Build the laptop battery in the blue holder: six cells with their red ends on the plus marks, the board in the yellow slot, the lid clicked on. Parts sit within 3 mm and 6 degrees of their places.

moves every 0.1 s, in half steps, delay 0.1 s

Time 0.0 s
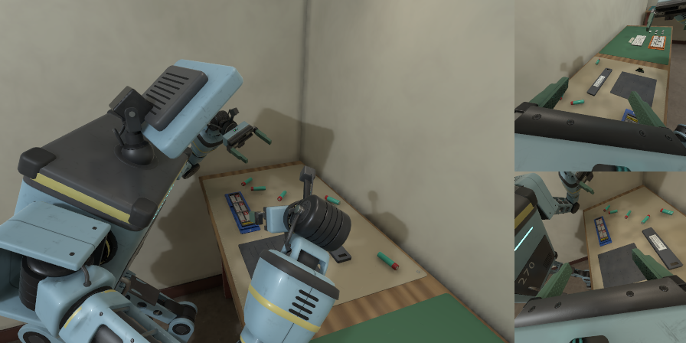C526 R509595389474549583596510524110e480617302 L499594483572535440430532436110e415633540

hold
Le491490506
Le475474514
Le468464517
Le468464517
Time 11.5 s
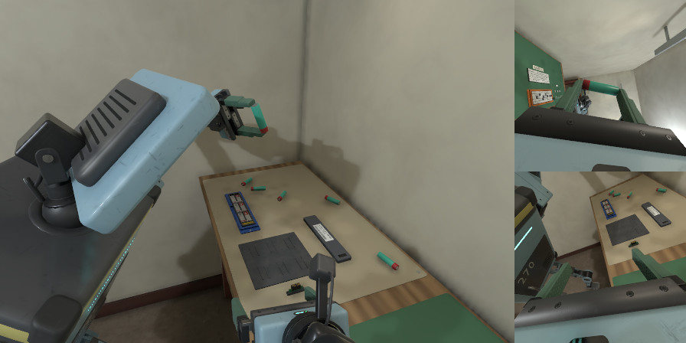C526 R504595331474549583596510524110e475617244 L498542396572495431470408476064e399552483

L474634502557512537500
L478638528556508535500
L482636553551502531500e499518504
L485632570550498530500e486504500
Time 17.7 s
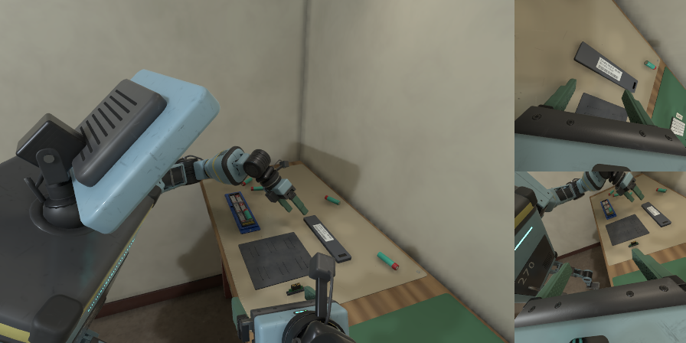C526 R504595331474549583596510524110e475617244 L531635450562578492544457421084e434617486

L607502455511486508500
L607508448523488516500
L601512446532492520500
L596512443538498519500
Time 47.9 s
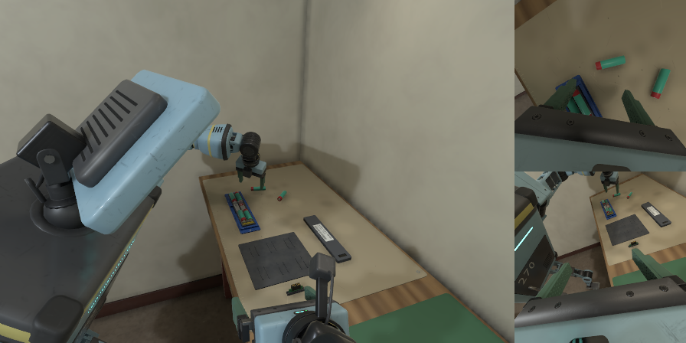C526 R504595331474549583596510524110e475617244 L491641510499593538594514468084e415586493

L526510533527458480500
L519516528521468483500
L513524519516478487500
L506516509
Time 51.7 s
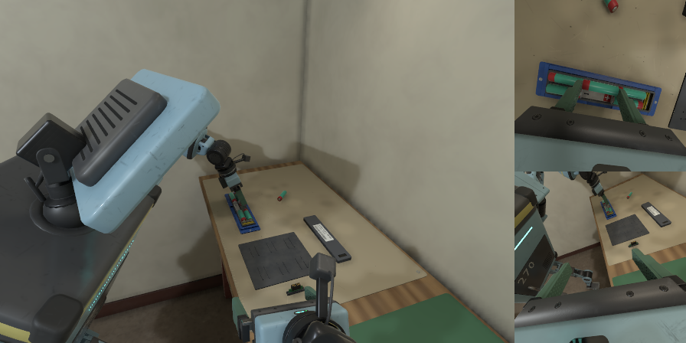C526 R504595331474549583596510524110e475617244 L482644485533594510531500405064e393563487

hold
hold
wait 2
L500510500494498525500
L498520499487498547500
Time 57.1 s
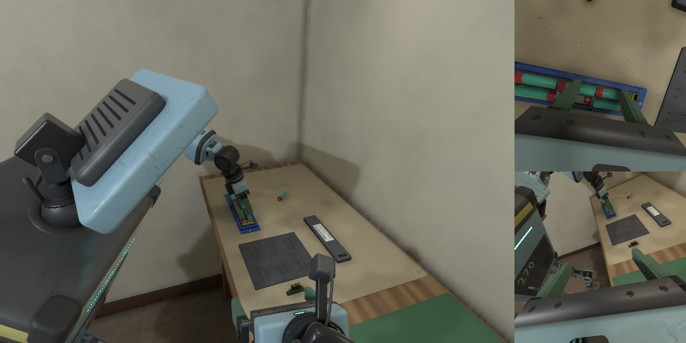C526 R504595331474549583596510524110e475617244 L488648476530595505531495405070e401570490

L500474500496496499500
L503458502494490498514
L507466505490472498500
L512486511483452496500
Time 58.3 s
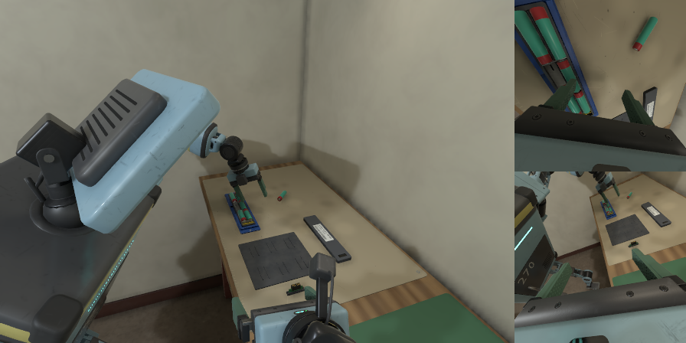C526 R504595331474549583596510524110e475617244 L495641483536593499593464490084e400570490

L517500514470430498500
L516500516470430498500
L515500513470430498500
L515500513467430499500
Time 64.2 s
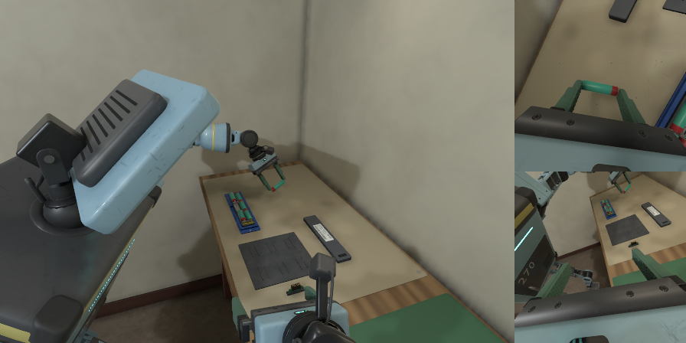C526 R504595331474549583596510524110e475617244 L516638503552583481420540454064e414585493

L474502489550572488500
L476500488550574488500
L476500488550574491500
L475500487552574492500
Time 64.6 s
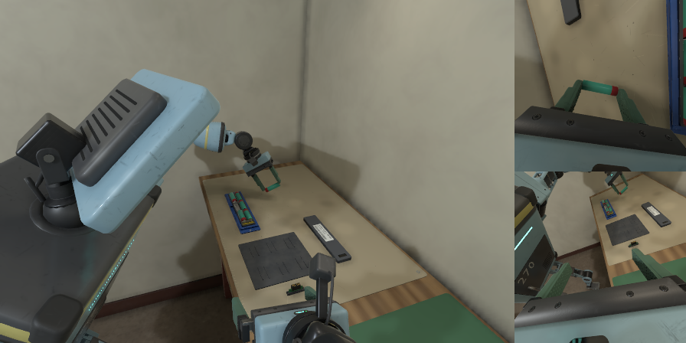C526 R504595331474549583596510524110e475617244 L511639500551585486418553520064e408579493

L475500487551574494500
L475500490548574494500
L474500489547576496500
L475500487548576497500
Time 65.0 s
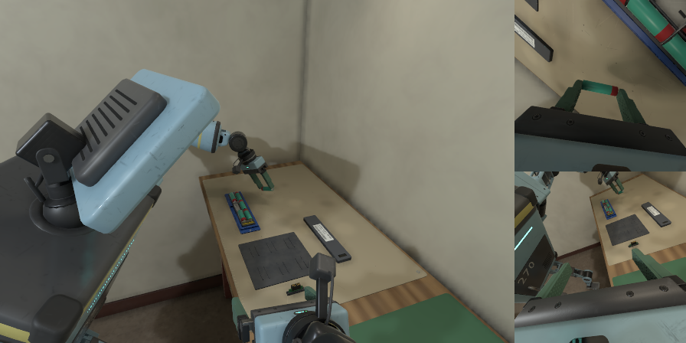C526 R504595331474549583596510524110e475617244 L506639498549587491442540571064e404574492

L475500487548576497500
L476500488547578499500
L475500490546578501500
L475500487545578502500
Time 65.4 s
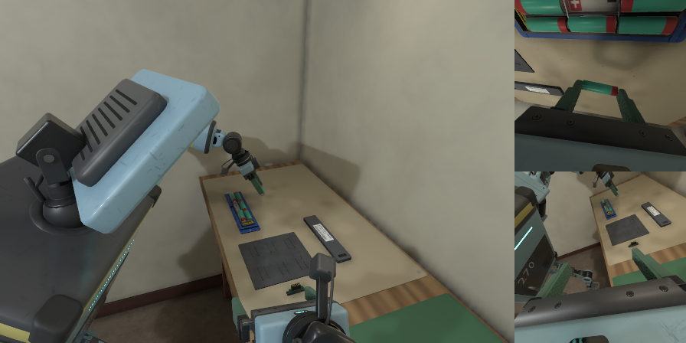C526 R504595331474549583596510524110e475617244 L500639495547588496502503600064e400571490

L475500487544578504500
L475500487544578504500e483494496
L475500487544578504500e482494495
L475500487543580505500
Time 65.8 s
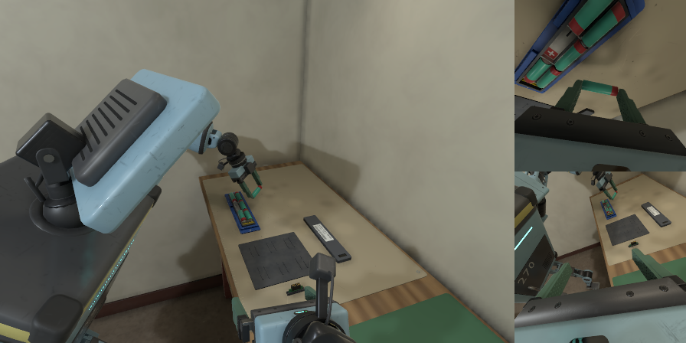C526 R504595331474549583596510524110e475617244 L494639492544590500556472578064e396568489

L475500487541580507500
L474500489540580509500
L475500487539580510500
L475500487538582509500
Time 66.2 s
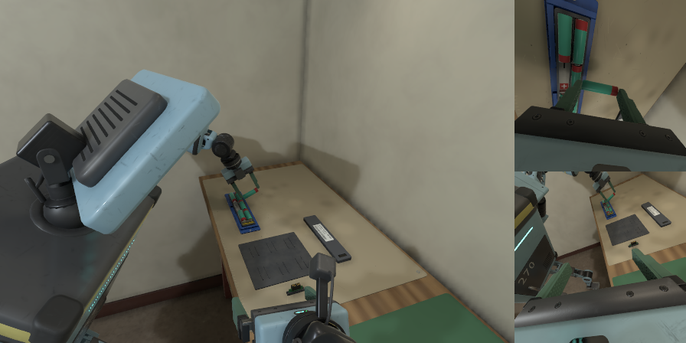C526 R504595331474549583596510524110e475617244 L490639490541591504587459529064e393566488

L475500487538582509500
L475500487536582511500
L475500487535582513500e486494495
L475500487534582511500
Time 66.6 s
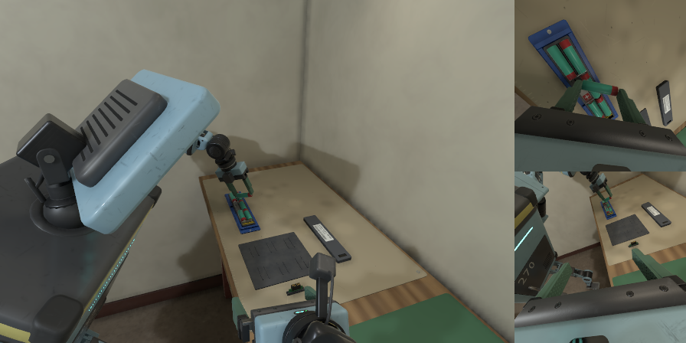C526 R504595331474549583596510524110e475617244 L483639487537593508584470454064e390563486

L475502487531578512500
L476510488526570511500
L484522491519552508500
L491530496513532506500
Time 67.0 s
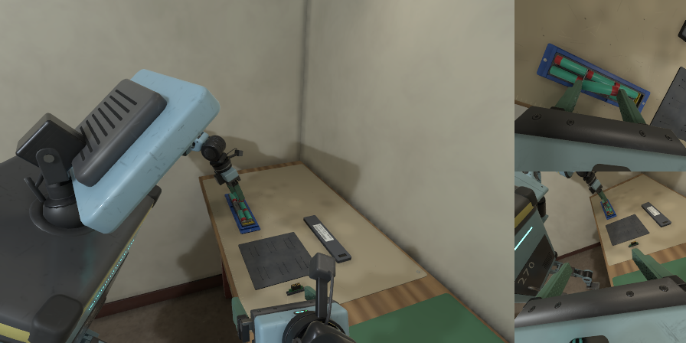C526 R504595331474549583596510524110e475617244 L478640484534594510550491414064e388561485

L497522498505514503500
L498508499502504501500
hold
hold
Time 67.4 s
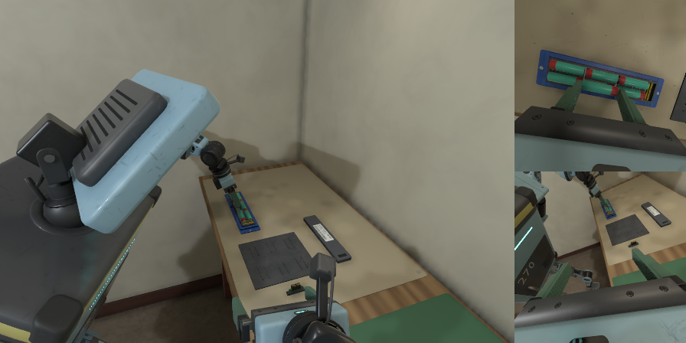C526 R504595331474549583596510524110e475617244 L477645484532594510531500405064e389561485

hold
hold
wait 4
L502510501499502504500
L502518501497502508500
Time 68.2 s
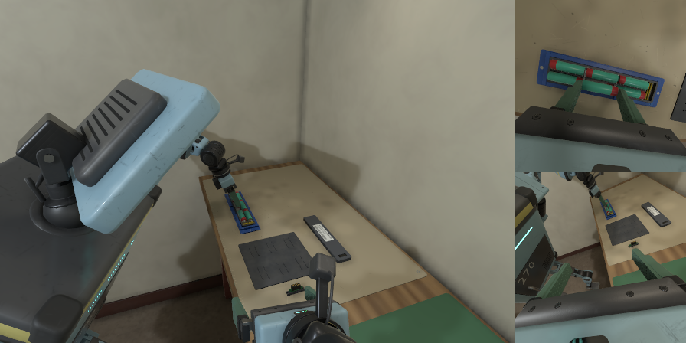C526 R504595331474549583596510524110e475617244 L477645484532594510532500405064e389561485

L502520501497500508500
L500514500
L500512500
L500510500
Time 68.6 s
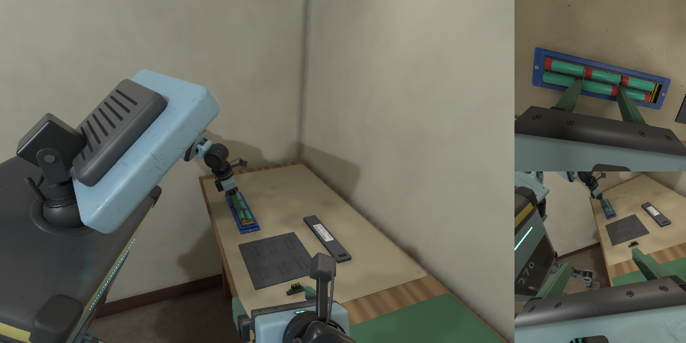C526 R504595331474549583596510524110e475617244 L477649484528596509531500405064e392563487

hold
hold
L498504499500500500510
L498504499500500500506
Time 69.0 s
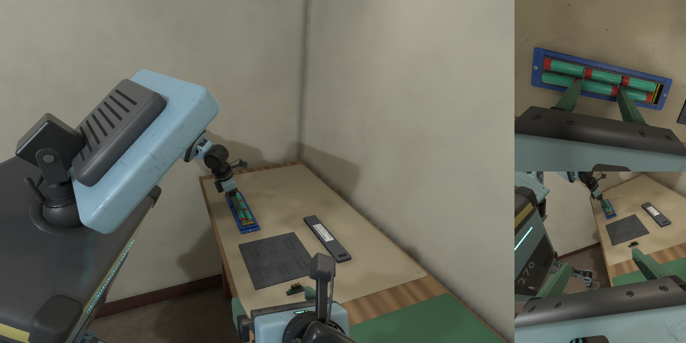C526 R504595331474549583596510524110e475617244 L477649484528596509531500405064e392563487

hold
hold
L499500502
L499492502
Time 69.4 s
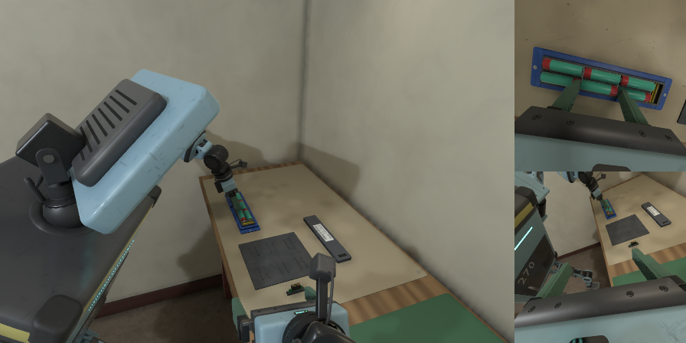C526 R504595331474549583596510524110e475617244 L477649483528595509531500405070e392563487

L510486485496500499500
L525484457488500496500e509520509
L531492449488500496500
L523500464494500498500
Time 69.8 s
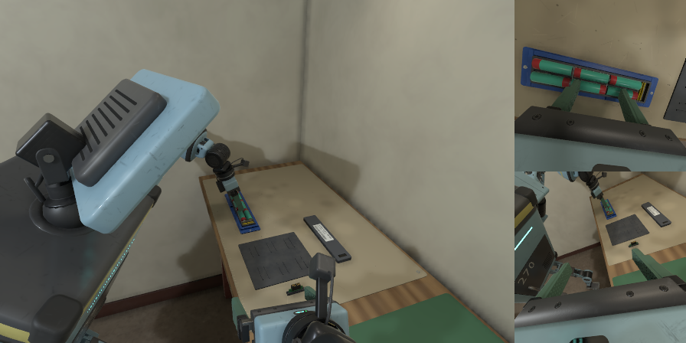C526 R504595331474549583596510524110e475617244 L480647478530595504531494405070e393565488

L510508482
L502512494
L501518496
L502522497
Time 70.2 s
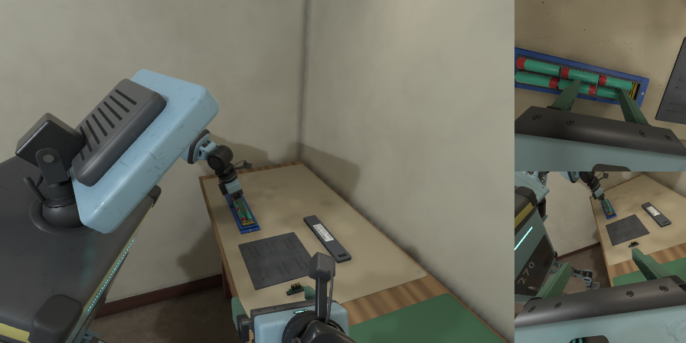C526 R504595331474549583596510524110e475617244 L482648475530595504531494405070e396567489

L502520497
L502520497
hold
hold
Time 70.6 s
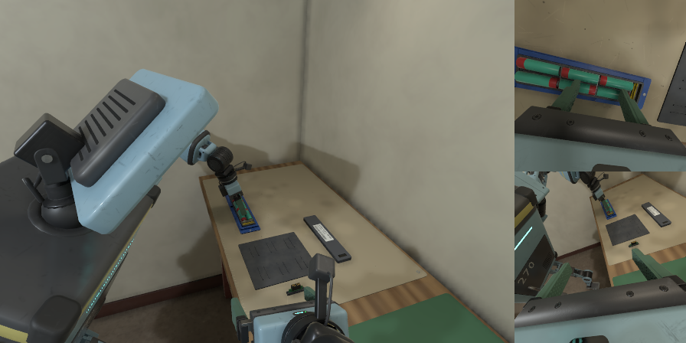C526 R504595331474549583596510524110e475617244 L482648475530595506532496405070e396568489

L502508497
L503494495
L502476497
L503462495497500498462
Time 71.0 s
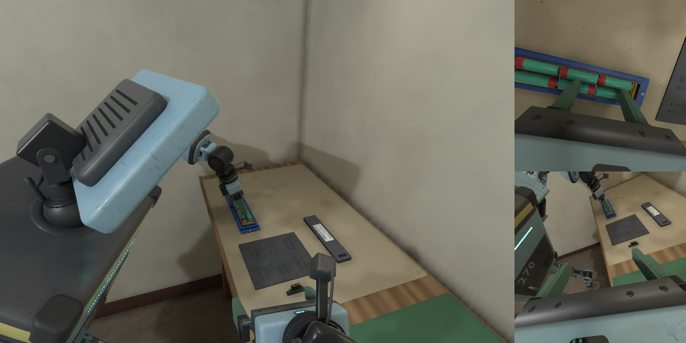C526 R504595331474549583596511524110e475617244 L482647474529596504531494405070e396568489

L513458470498500499500
L527466441
L540482418502500501500
L547494406503500502500
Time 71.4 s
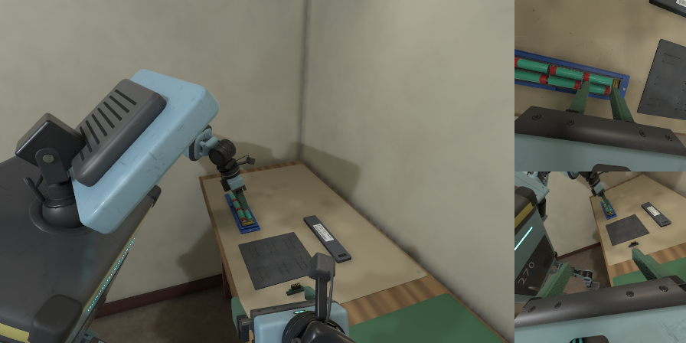C526 R504595331474549583596510524110e475617244 L486639466530595503531493405032e398568490

L546500403
L544500406502500501500
L545500405502500501500e626636481
L548500400502500504500e636620459
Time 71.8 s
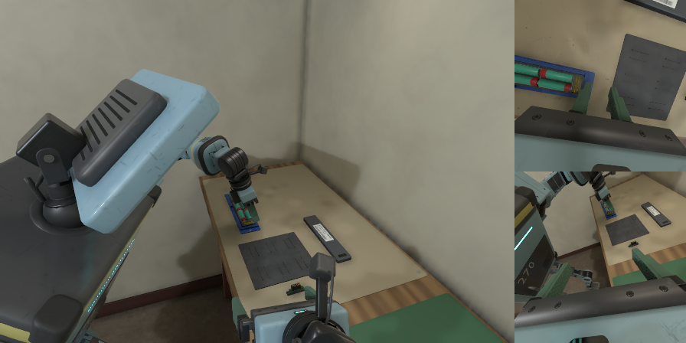C526 R504595331474549583596510524110e475617244 L496639445528596504531495405032e419592493

L549498395e639592438
L546502396503500502500e627554430
L546502396e614516431
L548500397502500501500e604488432
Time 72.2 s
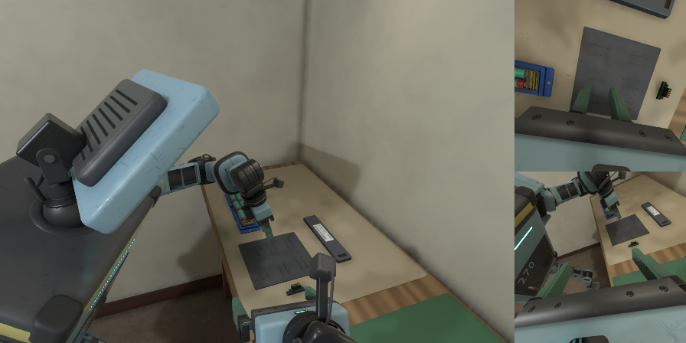C526 R504595331474549583596510524110e475617244 L507639422526596506532497405032e448611481

L546500396500500503500e597474429
L547500398500500503500e588462427
L543504403500500503500e576458426
L540508411e562470429
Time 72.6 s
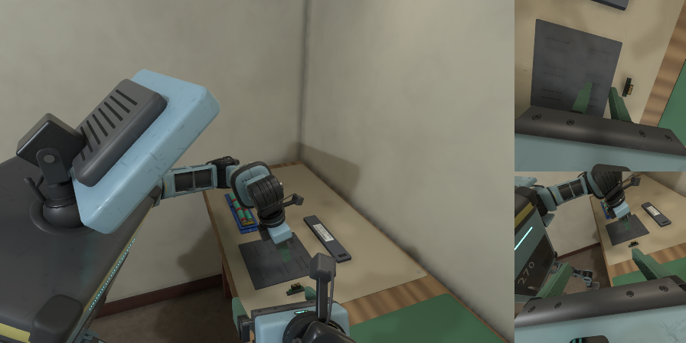C526 R504595331474549583596510524110e475617244 L516639402524597507532499405032e470606465

L532514430500500500500
L521522453
L512516476
L503506492
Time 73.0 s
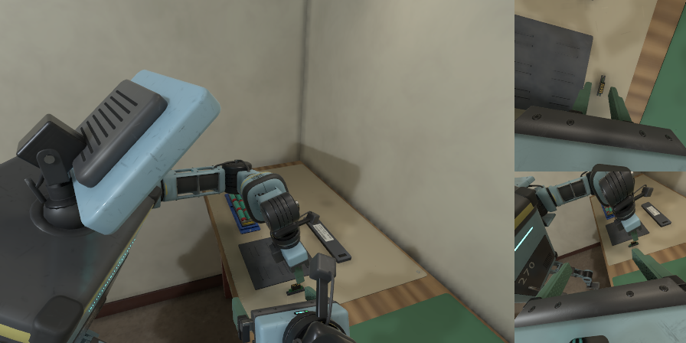C526 R504595331474549583596510524110e475617244 L523642387523597508532500405032e481604452

hold
L500500500
hold
hold
L498516499502502501497
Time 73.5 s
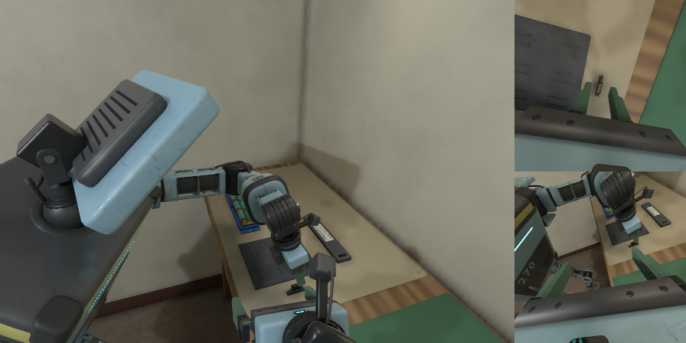C526 R504595331474549583596510524110e475617244 L523643386523597508532500405032e481604451

L498532499500504503492
L501536498
L502530501500500500494
L500518500
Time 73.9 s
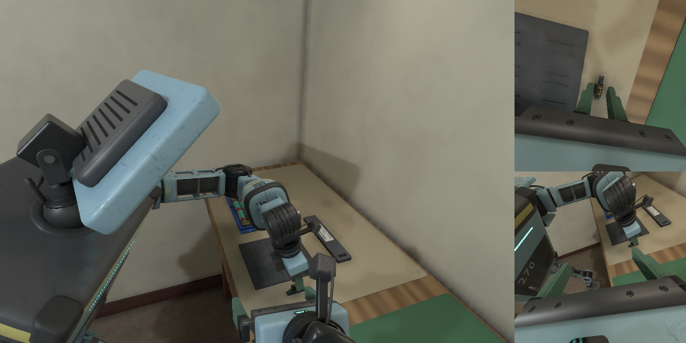C526 R504595331474549583596510524110e475618244 L523649385522597508531500405018e481607451

L498508499500500500482
hold
L500500500
hold
L500498500
L500492500
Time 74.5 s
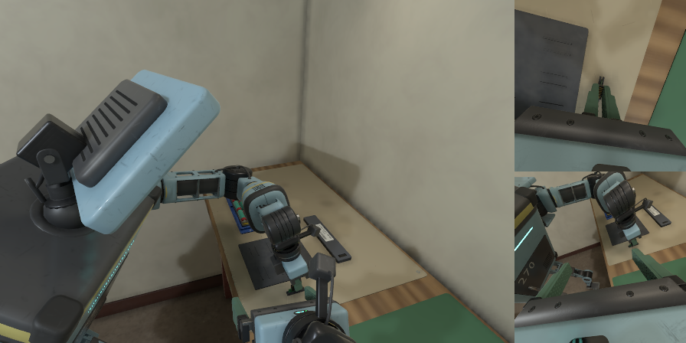C526 R504595331474549583596510524110e475618244 L523650385522597508531501405008e480608451

L500480500
L497460508
L491446520
L476452554
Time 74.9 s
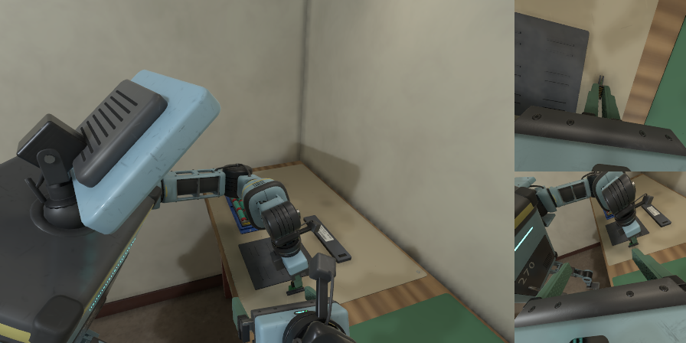C526 R504595331474549583596510524110e475618244 L523646386522597508531500405008e480606452

L461468587
L452484603
L450496606500498500500e417486591
L451500605e407482587
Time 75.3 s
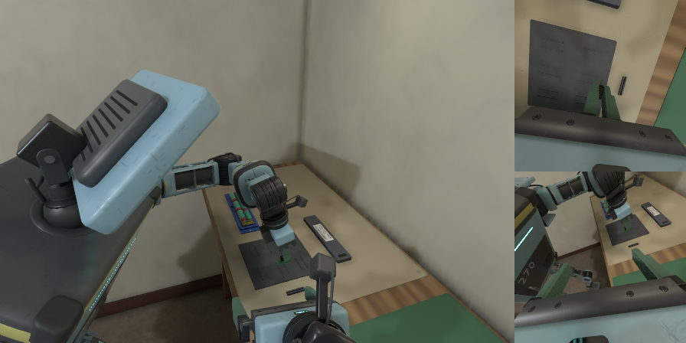C526 R504595331474549583596510524110e475618244 L516638402523597507531500405008e470602466

L451500605500500500500
L450500606
L450500606
L451500605
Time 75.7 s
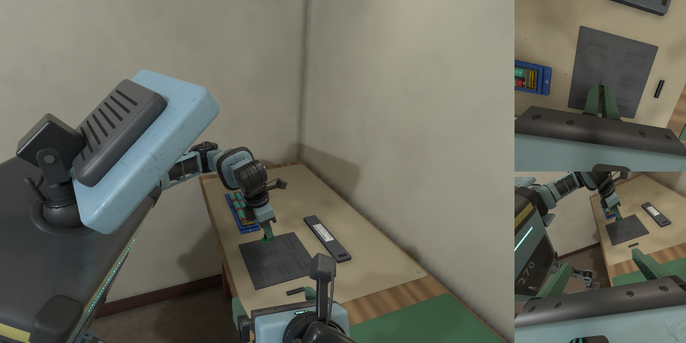C526 R504595331474549583596510524110e475617244 L505638426524597507531500405008e448598484

L452500603
L454502600
L458506588
L470514564
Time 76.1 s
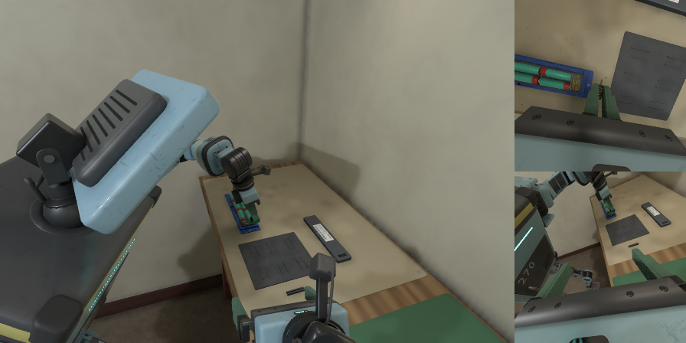C526 R504595331474549583596510524110e475617244 L494638448524597507531500405008e422592493

L481524541
L492522519
L498516506
L500510500
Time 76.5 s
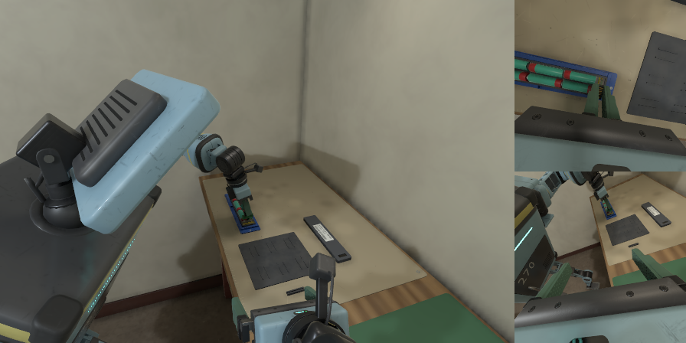C526 R504595331474549583596510524110e475617244 L489642458523597508531500405008e410588493

L500506500
hold
hold
hold
hold
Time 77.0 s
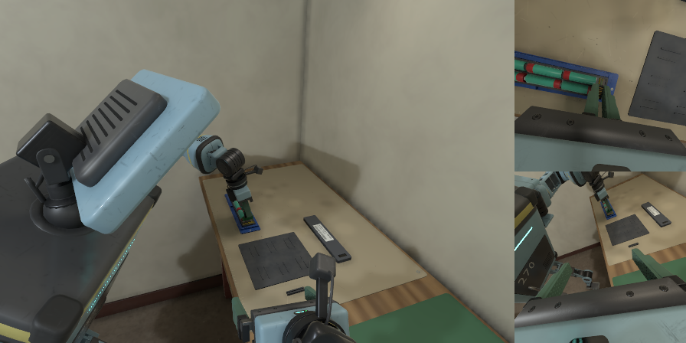C526 R504595331474549583596510524110e475617244 L489644458524597508531500405008e410588494

hold
L500508500
L501514498498498499500
L501514498
L500510500
L500506500
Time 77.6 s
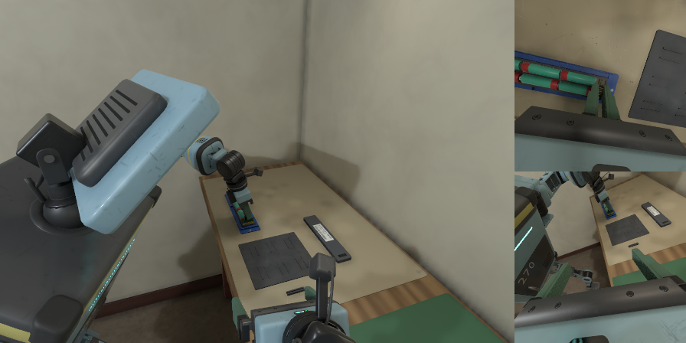C526 R504595331474549583596510524110e475617244 L490646458524597507532499405008e410588494

L500504500
L500506500
L500506500
L500506500
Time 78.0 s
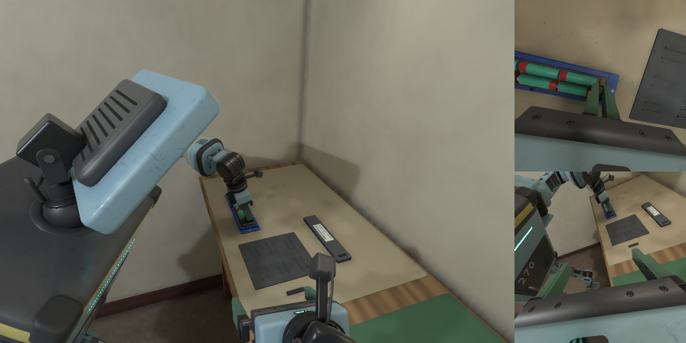C526 R504595331474549583596510524110e475617244 L490647458524597507532499405008e410588494

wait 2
L500498500
L499494502
hold
L500500500
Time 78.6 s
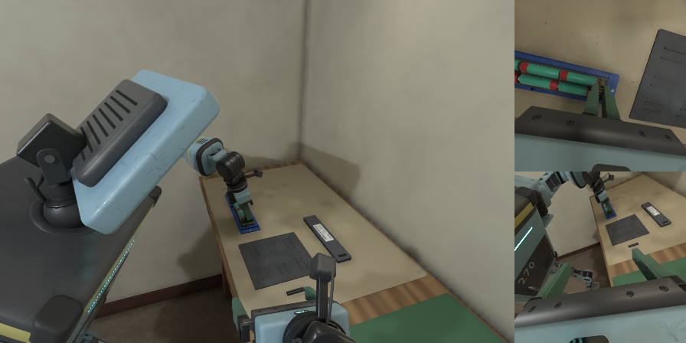C526 R504595331474549583596511524110e475617244 L489647458524597507532499405008e410588494

hold
L500504500
L500506500
L500506500
